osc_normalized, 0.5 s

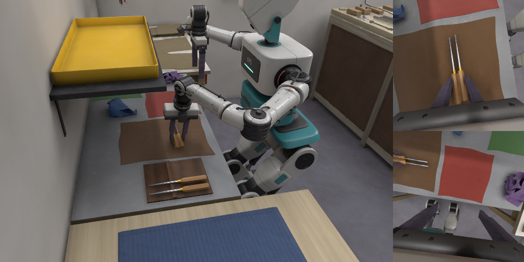R 335 -163 175, 0 0 -100, 0 -100 0, 128. L 493 147 19, 10 -18 -98, -99 2 -10, 38. Base. Camera 657 1172 756, -19 -80 -56, -97 22 1

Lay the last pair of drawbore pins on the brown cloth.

[0.000, 0.000, 0.000, 0.000, 0.000, 0.000, -1.00, 0.000, 0.001, -0.005, 0.000, 0.000, 0.000, 0.17, 0.000, 0.000, 0.000]
